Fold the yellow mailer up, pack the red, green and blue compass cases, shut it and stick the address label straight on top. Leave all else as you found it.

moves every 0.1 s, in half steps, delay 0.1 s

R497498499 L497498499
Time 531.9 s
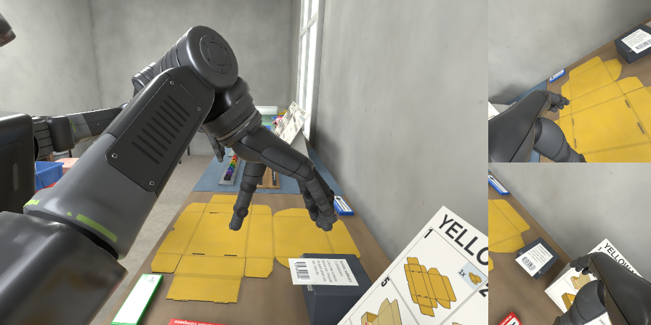C517 R513548341500600500599500517096t515488623i521606624m504606625r487607622l472604602e460540274 L472552433500600500401500483096t515512623i521394624m504394625r487393622l472396602e410532494

Lm500502500
Li498500500m500519499r500511501l500502501
Li496500500m500544485r500542494l502524507
Li495500500m501555462r502563467l506554496
Lm502540457r503550448l507561468
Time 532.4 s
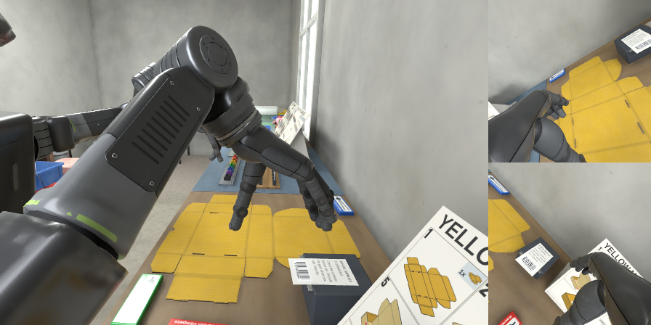C517 R513549341500600500599500517096t515488623i521606624m504606625r487607622l472604602e460540274 L472552433500600500401500483085t515512623i518395624m504428617r487424620l473411608e410532494

Li498500500m502517469l505538455
Lm501504488l501510466
Lm500501494l500499484
Lm500500496r500500495l500499494
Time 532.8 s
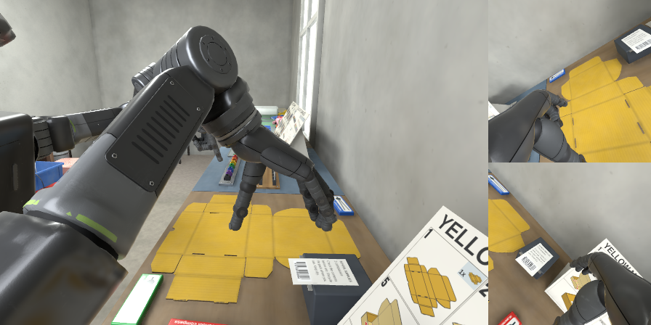C517 R513548341500600500599500517096t515488623i521606624m504606625r487607622l472604602e460540274 L472552433500600500401500483071t515512623i515395624m506456579r490460571l478462564e410532494

Rm500498500
Ri498500500m500481499r500489501l500498501 Lm500500498
Ri496500500m500456485r500458494l502476507
Ri495500500m502445462r502437467l506446496
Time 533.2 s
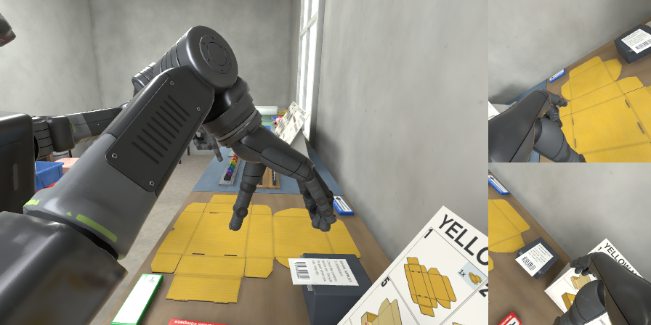C517 R513548341500600500599500517096t515488623i520606624m504593625r487599622l472602603e460540274 L472552433500600500401500483072t515512623i515394624m506456574r490460566l479461560e410532494

Rm502460456r503450448l507439468
Ri498500500l505462455
Rl501489465
Rm500499494l500500486
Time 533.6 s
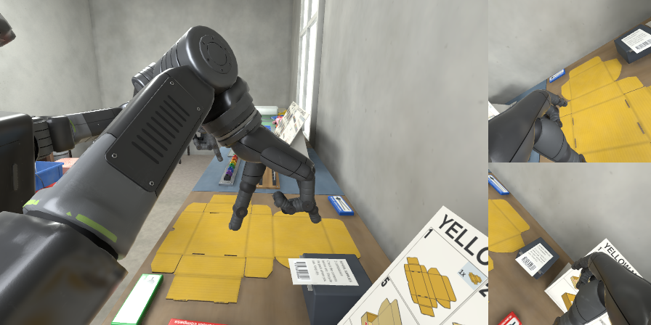C517 R513548340500600500599500517071t515488623i516605624m506544580r490540572l479537570e460540274 L472552433500600500401500483072t515512623i515394624m506456574r490460566l479461560e410532494

Rm500500495r500501495l501500495
Rl501501497
R496500502503500501500l500501497
R495502507506498503500l500501499
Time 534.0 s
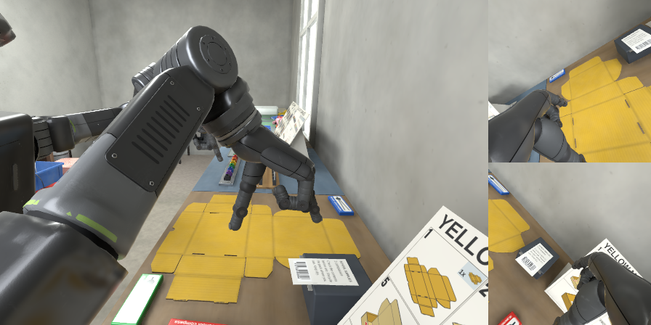C517 R513548341500600500599500517072t515488623i515605624m506544574r490540567l479538560e460540274 L472552433500600500401500483072t515512623i515394624m506456574r490460566l479461560e410532494

R490504512508498507500
R486508516512496510500e497502495
R483510520515496512500e495500491
R478510523521496514500e494504489
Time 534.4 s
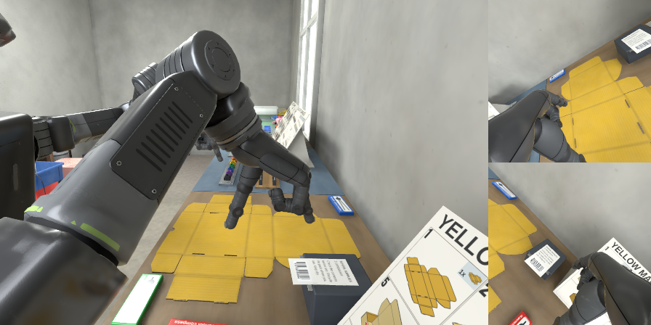C517 R511550344494600507598504519072t515488623i515606624m506544574r490541566l479539560e460541274 L472552433500600500401500483072t515512623i515394624m506456574r490460566l479461560e410532494

R475512529523496517500e495508491
R471512531526494520500e495510491
R467508536531496524500e493510490
R462502538536498529500e492510489
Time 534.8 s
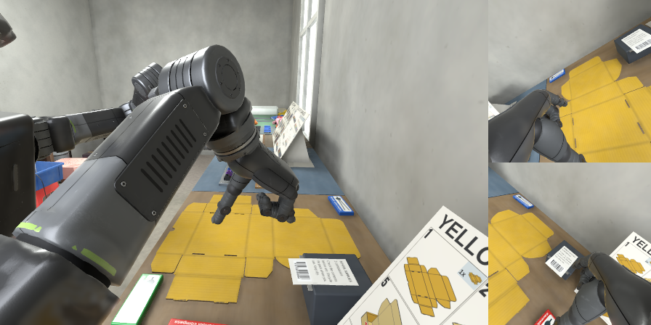C517 R505553351481595524596513524072t515488623i515606624m506544574r490541566l479539560e459542272 L472552433500600500401500483072t515512623i515394624m506456574r490460566l479461560e410532494

R458496540537498532500e491510487
R455492540540500538500e491512487
R455482540545502542500e490512485
R456472537547504545500e489512483
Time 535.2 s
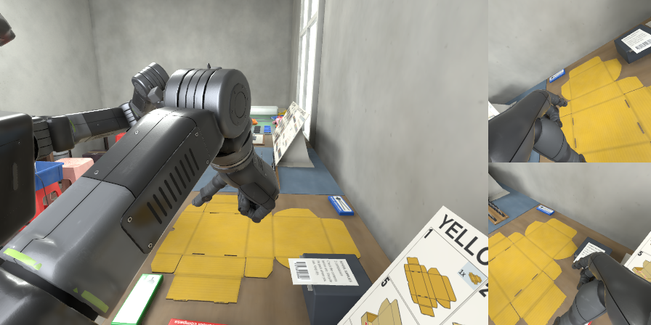C517 R496551361459577549591529531072t515488623i515606624m506544574r490541566l479539560e457544270 L472552433500600500401500483072t515512623i515394624m506456574r490460566l479461560e410532494

R459462533549506551500e486516482
R465450528550510555500e486512482
R471442522550512560500e486512482
R481434515551514566500e485514481
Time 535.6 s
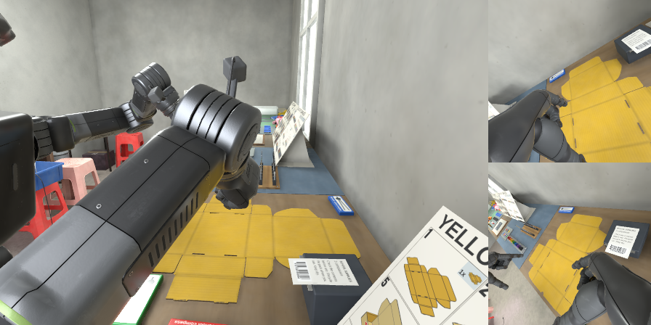C517 R487541369441536572578548540072t515488623i515606624m506544574r490541566l479539560e454546266 L472552433500600500401500483072t515512623i515394624m506456574r490460566l479461560e410532494

R496426505553516569500e483514482
R511424494553518574500e483514482
R526422484553520578500e481514481
R535422477554520585500e481516481
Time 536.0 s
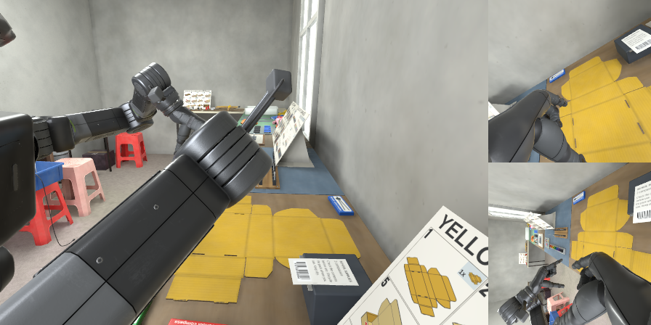C517 R488524370448476582554565553072t515488623i515606624m506544574r490541566l479539560e451549262 L472552433500600500401500483072t515512623i515394624m506456574r490460566l479461560e410532493

R543420466556520588500e479516482
R552428457557518594500e478518480
R559442449555518595500e478516480
R565462443554516598500e478516480
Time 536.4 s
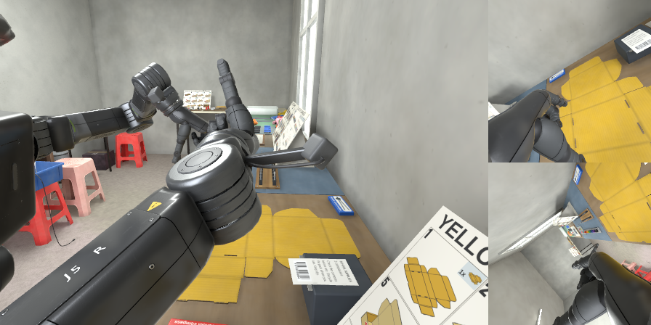C517 R500506361494424565519563575072t515488623i515606624m506544574r490541566l479539560e447552258 L472552433500600500401500483072t515512623i515394624m506456574r490460566l479461560e410532494

R566478440551514600500e476512481
R560498443548512599500e476508481
R552520448543510599500
R544546454539508599500
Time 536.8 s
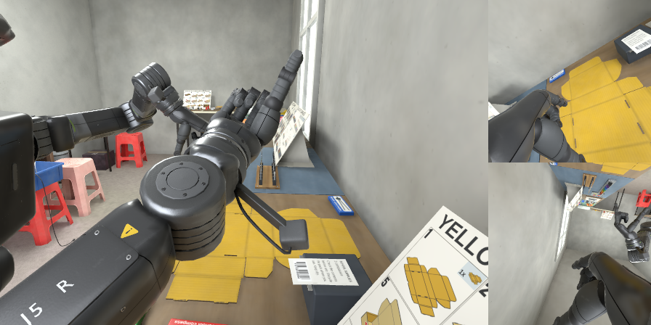C517 R516504348557425533491535593072t515488623i515606624m506544574r490541566l479539560e442554253 L472552433500600500401500483072t515512623i515394624m506456574r490460566l479461560e410532493

R530566462535508601500
R514582470533506600500e480502483
R495592478526504597500e477504483
R478592484522502593500e481498485
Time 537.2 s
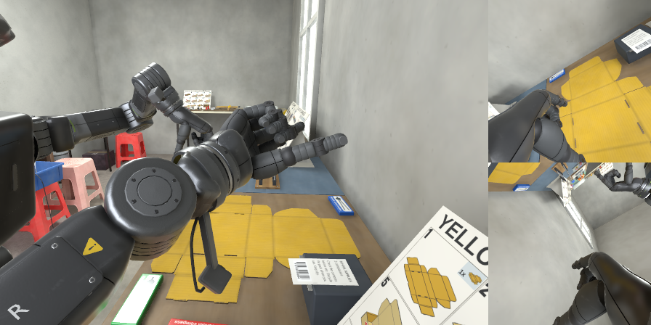C517 R523521339596478516483498599072t515488623i515606624m506544574r490541566l479539560e437554249 L472552433500600500401500483072t515512623i515394624m506456574r490460566l479461560e410532494

R463580490519502587500e484492486
R452570494517502584500e486490487
R443558494516502577500e487486489
R435550496512502573500e486486487
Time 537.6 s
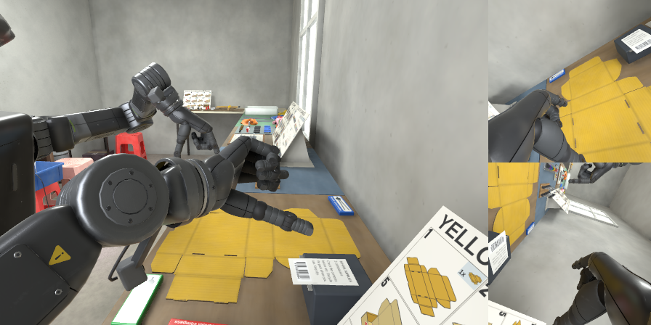C517 R515541337592537516493476597072t515488623i515606624m506544574r490541566l479539560e433553246 L472552433500600500401500483072t515512623i515394624m506456574r490460566l479461560e410532494

R427544498507500569500e491486491
R422538498505498565500e491488491
R419534497503496562500
R419524497502496555500
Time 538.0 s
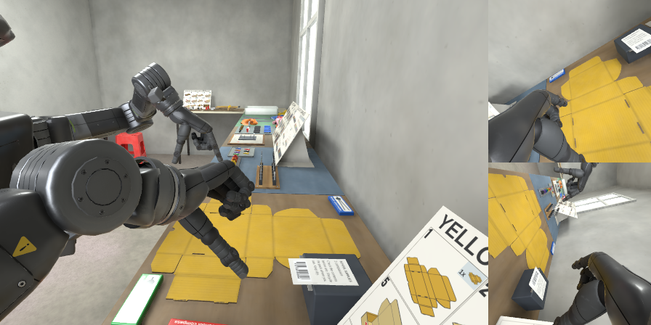C517 R498552337563575519507470595072t515488623i515606624m506544574r490541566l479539560e430550244 L472552433500600500401500483072t515512623i515394624m506456574r490460566l479461560e410532493

R418520496499496550500
R425516495498496547500
R429510494496496543500
R435506493496496536500
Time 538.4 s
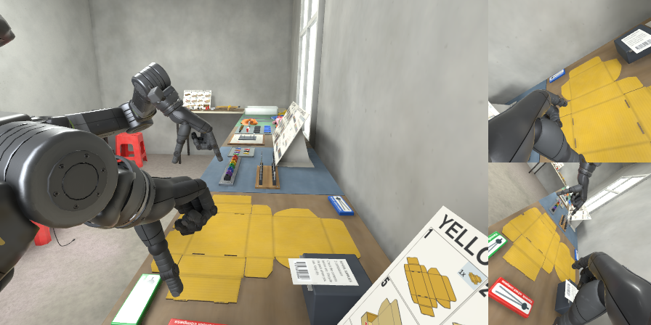C517 R481557336532593520515474595072t515488623i515606624m506544574r490541566l479539560e427547242 L471552433500600500401500483072t515512623i515394624m506456574r490460566l479461560e410532493

R442504492496496531500
R451502492496496527500
R459500495495496521500
R469498496497498515500
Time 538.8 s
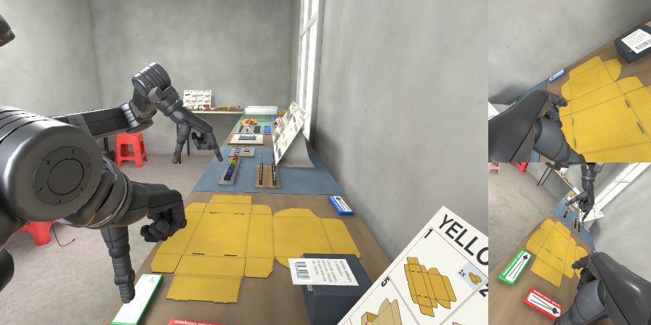C517 R469558334510598518517480596072t515488623i515606624m506544574r490541566l479539560e426546241 L472552433500600500401500483072t515512623i515394624m506456574r490460566l479461560e410532493

R478498496498498513500
R486498499
hold
hold
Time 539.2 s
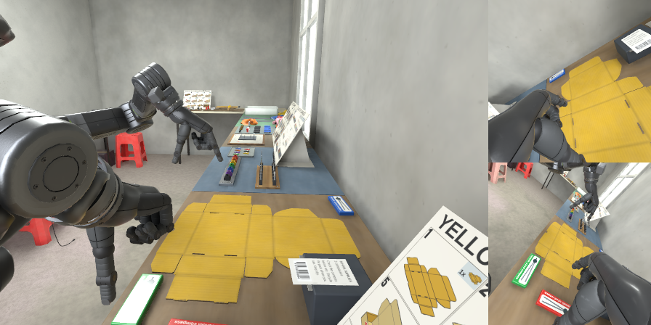C517 R464559334503598517517483597072t515488623i515606624m506544574r490541566l479539560e425545240 L472552433500600500401500483072t515512623i515394624m506456574r490460566l479461560e410532493

hold
hold
hold
R497496499
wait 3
Rt500505501i500495501 L483502498498522496500t500495501i500505501
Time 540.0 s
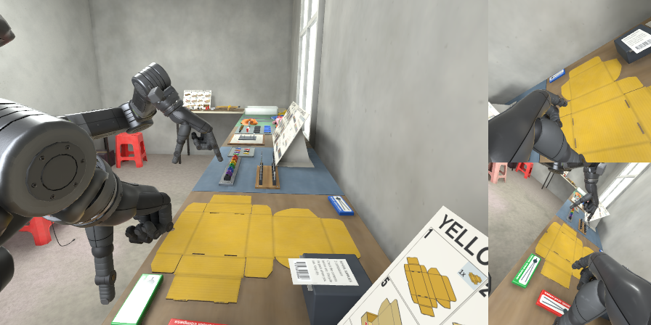C517 R464558334503598517517483597072t515488623i515606624m506544574r490541566l479539560e425545240 L472552433500600500401500483072t515512623i515394624m506456574r490460566l479461560e410532493

Rt500511502i500490502 L467506493496546493500t500489502i500510502
Rt500511501i500488501 L458508493495556491500t500489501i500512501
Rt500511499i500487495 L458506493496556493500t500489499i500513495
Rt500510494i500489491 L460508492496556493500t500490494i500511491
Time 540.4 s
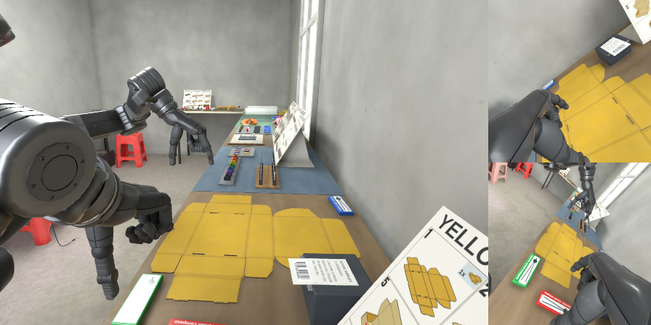C517 R464558334503598517517483597057t515497625i515596626m506544574r490541566l479539560e425545240 L467553432503600498400503509057t515503625i515404626m506456574r490460566l479461560e402535498

Rt500511488i500489484 L461508491495556491500t499489488i500512484
R498498501t501511484i501489487 L461508491495554491500t501489484i501511487
Rt501510488i500496493 L460508492496554493500t501490488i500503493
Rt500505493i500497497 L461508491496556493500t500495493i500503497
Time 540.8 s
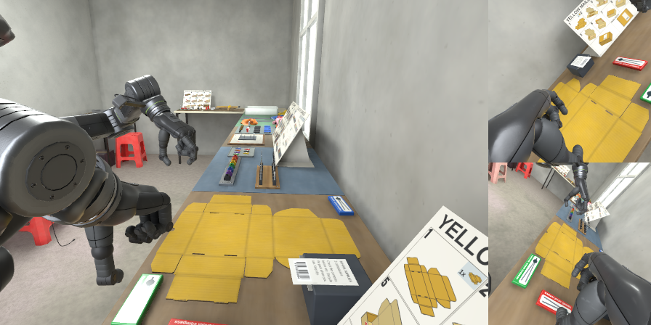C517 R464558334503598517517483597034t516512613i516578610m506544574r490541566l479539560e425545240 L459555430507599493412510547033t516488613i516422610m506456574r490460566l479461560e388538502

Rt500503497i500498499 L462508493496556493500t500497497i500502499
Rt500502499 L462508493496556493500t500499499l500500499e464498505
Rt500506499i501494499m500500498r500500498l500500498e501504502 L465508494496552493500t501494499i501506499m500500498r500499498l500500498e475498504
Rt500501500i500499500m501500500r500500499l500500499 L478504496497532495500t500499500i500501500m501500500r500499500l501500500
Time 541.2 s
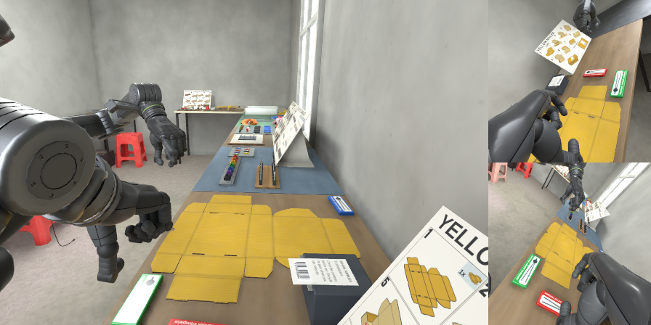C517 R464558334503598517517483597026t516518606i516575607m506544574r490541566l479539560e425545240 L451557428509599488439515578026t516482606i516425607m506456574r490460566l479461560e380539504

Rm500500501r500499500 L492502498497512499500i500499500m500500501
Rr500500501l500500501 Lr500500501l500500501
hold
hold
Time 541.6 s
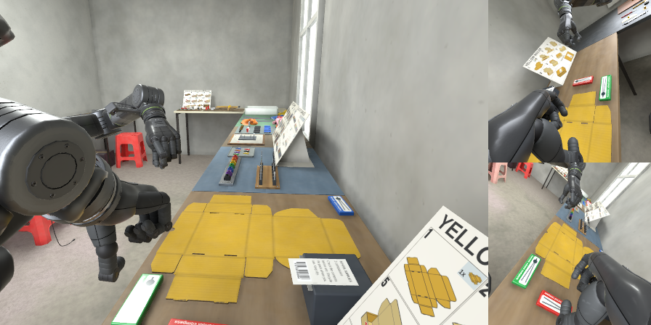C517 R464558334503598517517483597024t516520606i516574607m506543574r490540566l479539559e426546241 L448558428509598484451518585024t516481606i516426607m506457574r490459566l479461560e378540504

B500506497
B499515493
B499526488
B499537484
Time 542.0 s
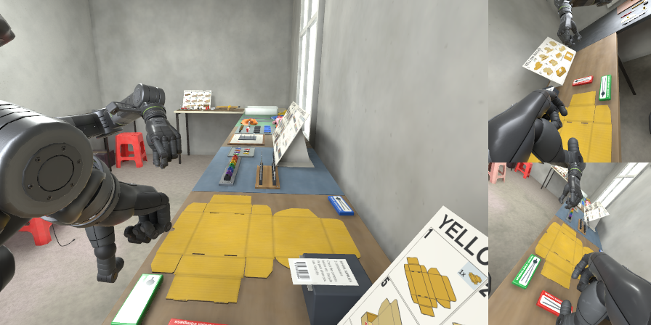C517 R463558335503598518518482597024t516519606i516574607m506544575r490540566l479539560e424546243 L448558428508598485452517586024t516481606i516425607m506456575r490460566l479461560e379540507

B499546480
R498498505 B499553476
B499558474
B499563472
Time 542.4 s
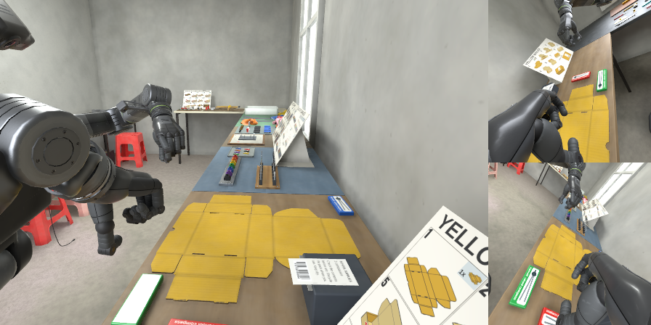C517 R458558349505598517524483596024t516519606i516574607m506544575r490540566l479539560e414546258 L448558443508598484456518588025t516481606i516425607m506456575r490460566l479461560e383540524

B499565471
B499564471
B499562472
B499559474
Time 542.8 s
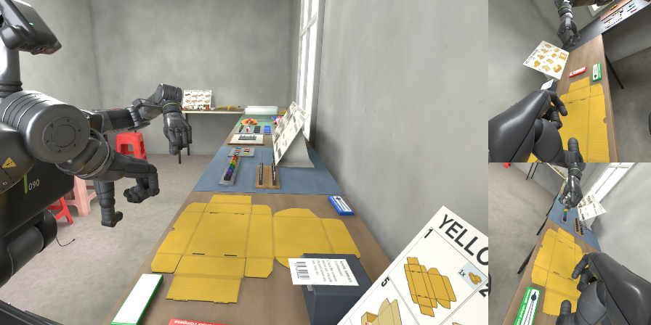C517 R451558368506598516532483593024t516519606i516574607m506544575r490540566l479539560e399546282 L449558463506598483464518592025t516481606i516425607m506456575r490460566l479461560e393540549

B499553476
B499546479
B499537483
B499528488
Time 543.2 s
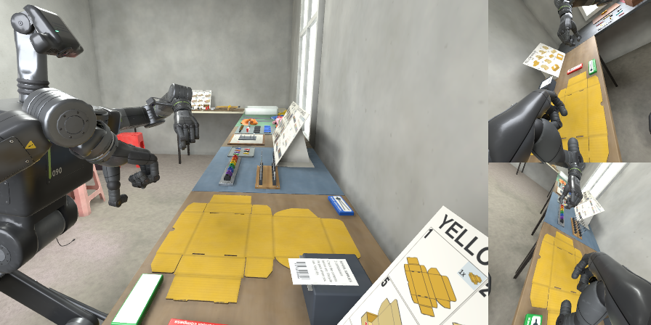C517 R447558385507599516539483591024t516519606i516574607m506544575r490540566l479539560e388546302 L452558480505598483471518594025t516481606i516425607m506456575r490460566l479461560e402540570

B499517492
hold
hold
hold
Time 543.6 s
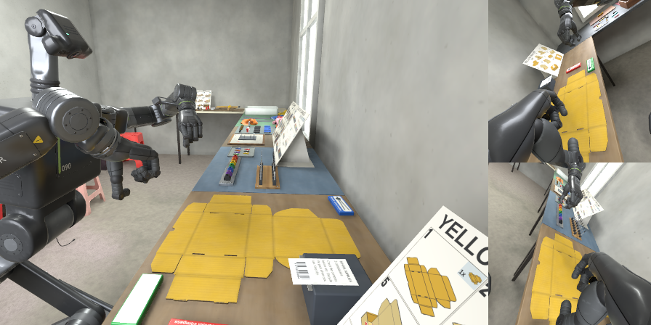C517 R446558391507599515541483590024t516519606i516574607m506544575r490540566l479539560e385546310 L454558486504598483474518595025t516481606i516425607m506456575r490460566l479461560e406540577

hold
hold
hold
hold
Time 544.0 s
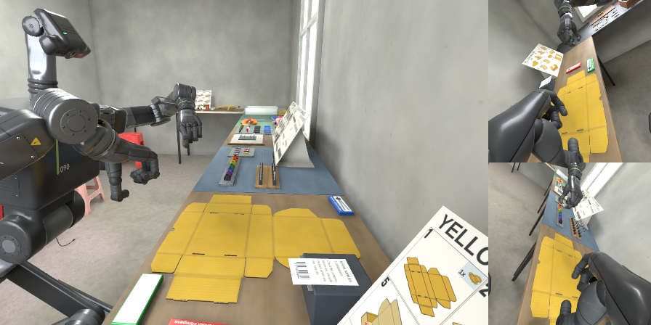C517 R446558390507598516541483590024t516519606i516574607m506544575r490540566l479539560e385546310 L454558485505598483474518595025t516481606i516425607m506456575r490460566l479461560e405540577

hold
R500506500 L501506497
R511542508498500501500 L511542494503500501500
R522582516496500502500 L522582491505500502500
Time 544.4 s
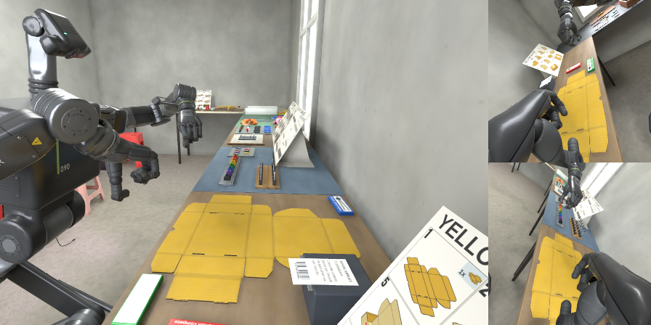C517 R446559390508598516541483590024t516519606i516574607m506544575r490540566l479539560e385546310 L454559485505598483474518595025t516481606i516425607m506456575r490460566l479461560e405540577

R531604520495500503500 L527604488505500502500
R531604520495500503500 L527604488505500502500
R528604519494500501500 L527604488507500501500
R528604519494502501500 L527604488506502499500
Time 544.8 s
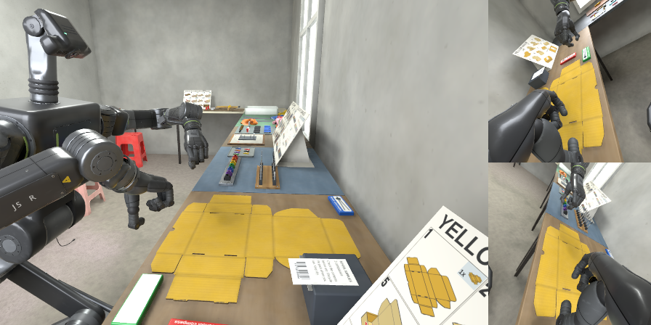C517 R452578394505599513541486590025t516519606i516574607m506544575r490540566l479539560e389554312 L459578483503599487473514595025t516481606i516425607m506456575r490460566l479461560e409546575

R528604519494502501500 L527604486506502499500e525534482
R525596518494500501500 L524594490506500499500
R515560512 L514558493
R504520503 L504520498
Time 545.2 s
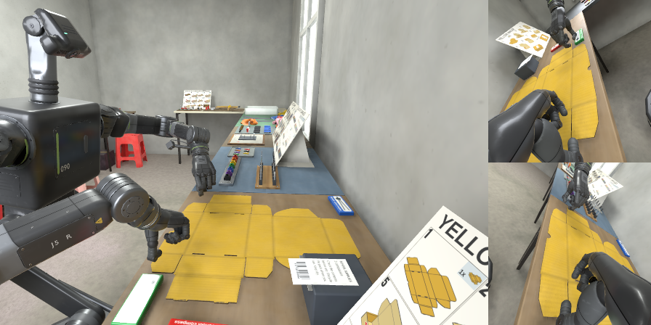C517 R458600398503600508542491590025t516519606i516574607m506544575r490540566l479539560e394564317 L465600480502600491474509596025t516481606i516425607m506456575r490460566l479461560e414553571

R497498499 L498498501
L496496500500500500500
L497498499
hold
